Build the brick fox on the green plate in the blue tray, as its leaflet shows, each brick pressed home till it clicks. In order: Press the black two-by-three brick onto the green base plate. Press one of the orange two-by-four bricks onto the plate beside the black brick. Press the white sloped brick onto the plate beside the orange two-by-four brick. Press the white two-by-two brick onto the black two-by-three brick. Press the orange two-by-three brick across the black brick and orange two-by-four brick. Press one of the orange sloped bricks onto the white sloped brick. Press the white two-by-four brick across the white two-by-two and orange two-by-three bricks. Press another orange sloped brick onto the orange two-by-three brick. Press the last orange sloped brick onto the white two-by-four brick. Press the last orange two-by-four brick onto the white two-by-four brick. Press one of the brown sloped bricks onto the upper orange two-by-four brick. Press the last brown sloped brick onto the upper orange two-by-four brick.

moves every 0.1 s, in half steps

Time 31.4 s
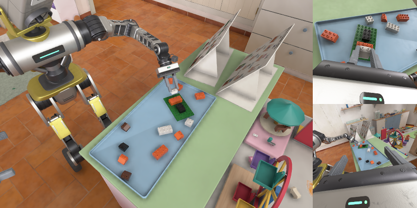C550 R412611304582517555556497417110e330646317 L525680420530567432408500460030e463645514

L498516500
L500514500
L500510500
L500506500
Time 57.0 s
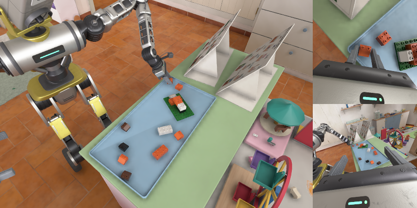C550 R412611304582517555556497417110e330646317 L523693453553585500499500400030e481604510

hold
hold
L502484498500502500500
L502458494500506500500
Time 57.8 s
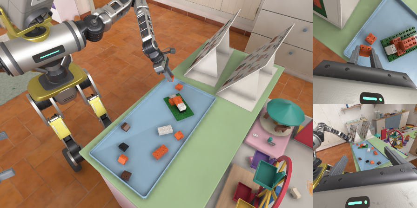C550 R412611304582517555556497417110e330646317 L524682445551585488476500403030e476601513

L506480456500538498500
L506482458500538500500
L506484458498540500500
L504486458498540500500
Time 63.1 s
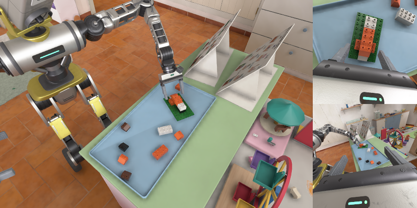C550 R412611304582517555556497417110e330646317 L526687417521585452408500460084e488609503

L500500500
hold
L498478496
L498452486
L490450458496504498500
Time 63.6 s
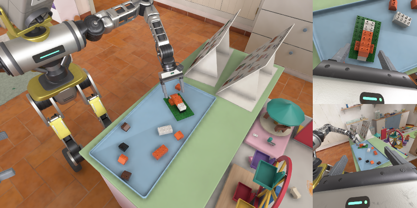C550 R412611304582517555556497417110e330646317 L526682415521585452408500460084e487608504

L479468424494508498500
L473484404492510498500
L473492398492510496500
L473500400492510496500
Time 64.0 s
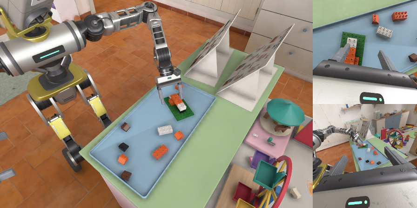C550 R412611304582517555556497417110e330646317 L520677397520582446406500466084e494617495

L473506400492510498500
L473512400492510498500
L473520404492510496500
L479526424494508498500
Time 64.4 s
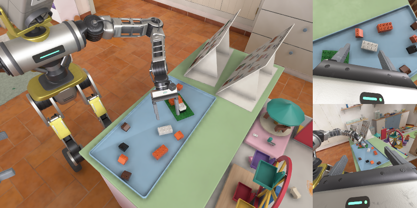C550 R412611304582517555556497417110e330646317 L514679375517578440404500473084e500629480

L486532448496506500500
L492528474
L496520492
L500510500498500498500
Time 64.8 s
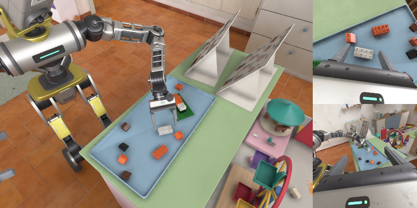C550 R412611304582517555556497417110e330646317 L512685368515577438403500476084e501634474

L500504500
hold
hold
L500518500e502498498
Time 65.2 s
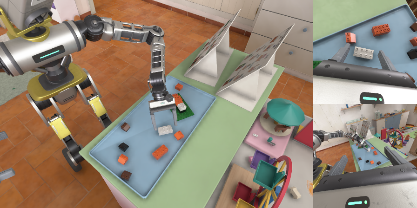C550 R412611304582517555556497417110e330646317 L512686368516577438403500476084e501635474

L500534500
L500532500
L498522502
L500510502
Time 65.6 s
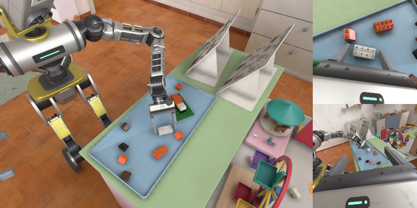C550 R412611304582517555556497417110e330646317 L512692368516576438403500476084e500636473

L500504500
hold
hold
L500500500500500502460
L500500500500500502460
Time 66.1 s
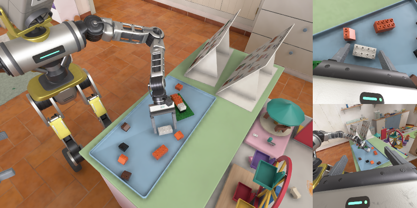C550 R412611304582517555556497417110e330646317 L512692368515577438403500476084e500636473

L500500500500500500460
L500500500500500498490
L500496500500500500490
L502474502500496500490
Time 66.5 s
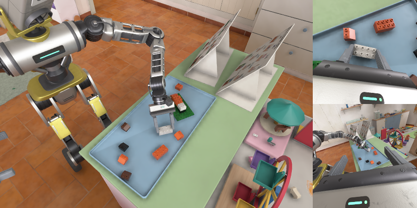C550 R412611304582517555556497417110e330646317 L512692368515577438403500476062e500636473

L506450506500490500500
L512452512500478500500
L518470518500468500500
L522482522500462500500
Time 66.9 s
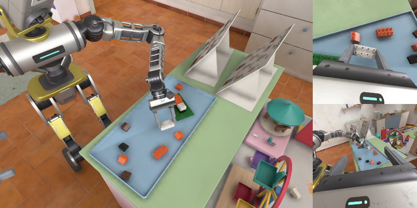C550 R412611304582517555556497417110e330646317 L515683370525577441408500462062e501634475

L522484524500460500500
L520484524500460500500
L520486524500460500500
L520488524500460500500
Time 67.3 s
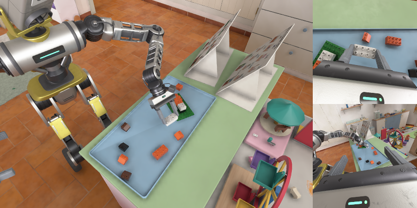C550 R412611304582517555556497417110e330646317 L519680376541577450423500436062e501634475

L518488524500462500500
L518490524500462500500
L518490524502460500500
L518490524502460500500
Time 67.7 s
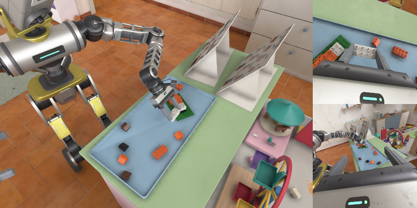C550 R412611304582517555556497417110e330646317 L523678381554577465445500416062e501636472

L518490524500462500500
L518490526500462500500e504500482
L518490526500462500500
L518490526500460500500
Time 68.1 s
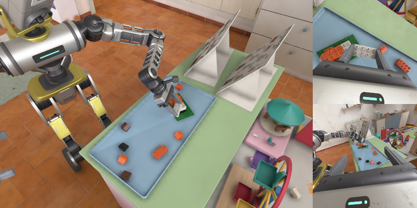C550 R412611304582517555556497417110e330646317 L527675386561577482472500404062e501637468

L516492526500460500500
L514492526500462500500
L514492526500462500500
L514494526502460500500e506492476
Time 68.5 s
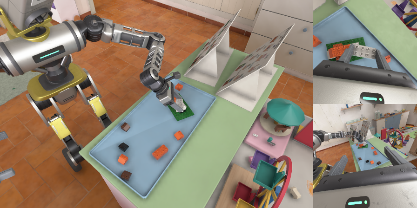C550 R412611304582517555556497417110e330646317 L531673392564577500501499400062e502638464

L514496526502460500500e510480478
L514496526500462500500e512470482
L512500526500464500500e510474484
L512502522500468500500e508478486
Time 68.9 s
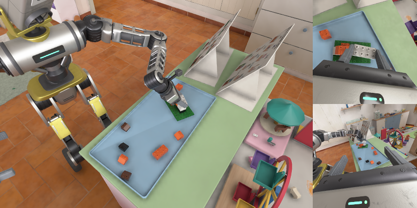C550 R412611304582517555556497417110e330646317 L534673398561577519530500405062e504633459

L508508514500476500500e504488488
L504514508500488500500e502492494
L500518502e502492498
L500516500e502494500
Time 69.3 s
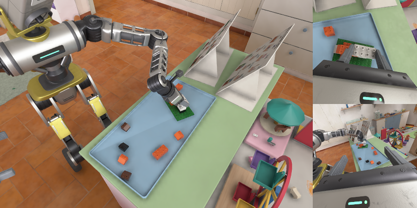C550 R412612304582517555556497417110e330646317 L535676400559577526540500408062e505631458

L500510500e502492500
L500508500e500498500
L500506500
hold
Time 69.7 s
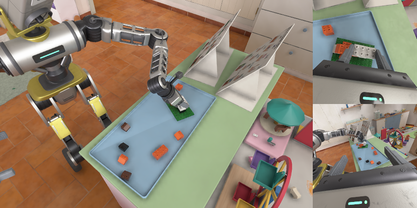C550 R412611304582517555556497417110e330646317 L535678400559577526540500408062e505630458

L500502500
hold
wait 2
L498506500
L498510502500498500500
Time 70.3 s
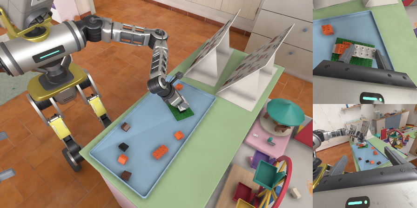C550 R412611304582517555556497417110e330646317 L535678400559577525540500408062e505630458

L500510500
L500508500
L500508500
L500508500
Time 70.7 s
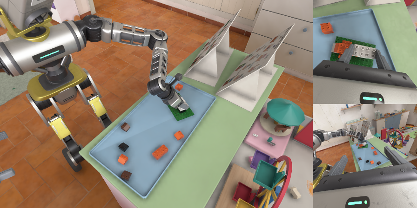C550 R412611304582517555556497417110e330646317 L535680400559577526541500409062e504631458

L498514502500500502500
L498524504502502504500
L498534504502502506500
L496542506500500508500
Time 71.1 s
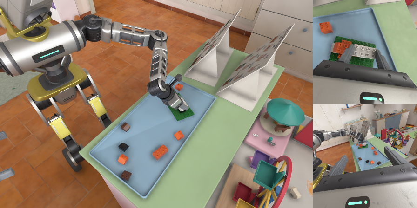C550 R411611304582516555556497417110e330646317 L535681400559577526540500408062e504632458

L496540506
hold
L498524504502500506500
L498510502502500502500
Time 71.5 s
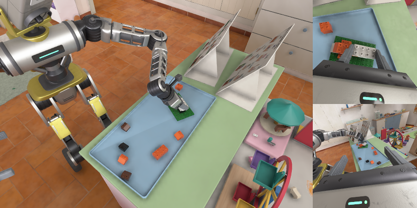C550 R412612304582516555556497417110e330646318 L535681400559576526540500409062e504632457

L498506500
hold
hold
hold
L500500500500500500500
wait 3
